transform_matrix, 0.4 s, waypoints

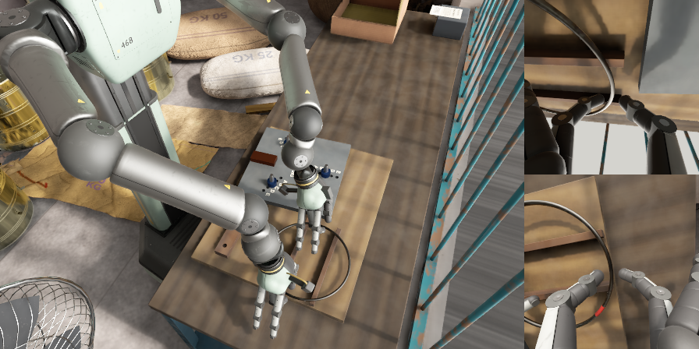R 697 -231 61, 21 7 -98, 7 -100 -6, 20, tips 0 -20 145, 23 102 129, 0 17 147, -23 102 129. L 680 -15 63, 41 -4 -91, -7 99 -8, 20, tips 0 20 145, 23 -102 129, 0 -18 147, -23 -102 129. Base. Camera 877 -510 929, -39 49 -78, 82 57 -6
right matrix: 0.975 0.074 0.210 0.697 0.060 -0.996 0.070 -0.231 0.214 -0.056 -0.975 0.061; gripper: 0.020; thumb: 0.000 -0.020 0.145; index: 0.023 0.102 0.129; middle: 0.000 0.017 0.147; ring: -0.023 0.102 0.129
left matrix: -0.908 -0.068 0.413 0.680 -0.094 0.995 -0.044 -0.015 -0.408 -0.079 -0.910 0.063; gripper: 0.020; thumb: 0.000 0.020 0.145; index: 0.023 -0.102 0.129; middle: 0.000 -0.018 0.147; ring: -0.023 -0.102 0.129
base: 0.000 0.000 0.000

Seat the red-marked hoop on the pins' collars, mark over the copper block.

right matrix: 0.975 0.075 0.210 0.696 0.061 -0.996 0.070 -0.230 0.214 -0.056 -0.975 0.050; gripper: 0.006; thumb: 0.000 -0.013 0.145; middle: 0.000 0.010 0.147; ring: -0.023 0.103 0.129
left matrix: -0.908 -0.067 0.414 0.680 -0.094 0.995 -0.045 -0.015 -0.409 -0.079 -0.909 0.050; gripper: 0.006; thumb: 0.000 0.012 0.145; index: 0.023 -0.102 0.130; middle: 0.000 -0.010 0.147; ring: -0.023 -0.102 0.130
